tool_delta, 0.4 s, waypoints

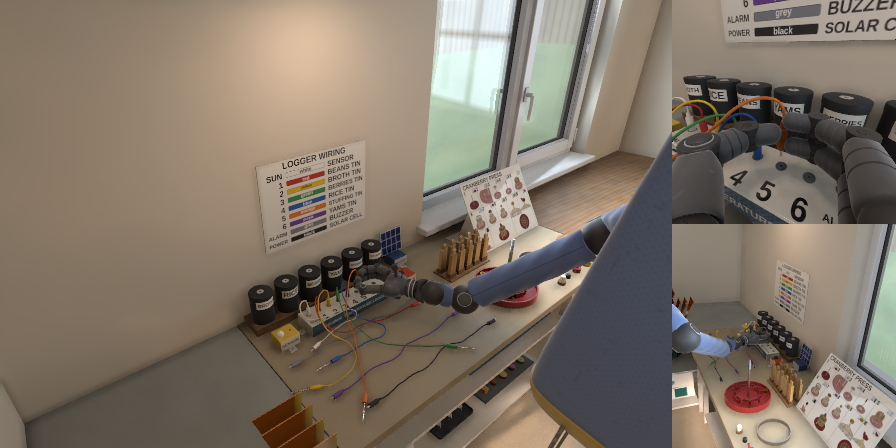R 53 831 1199, -88 8 47, 47 2 88, 2, tips 0 -15 160, 15 8 161, -15 12 161. Base. Camera 937, -1 46 89, 100 3 0

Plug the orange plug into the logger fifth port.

R482500504500502496498t500520487i500484490m500483490 B500500500
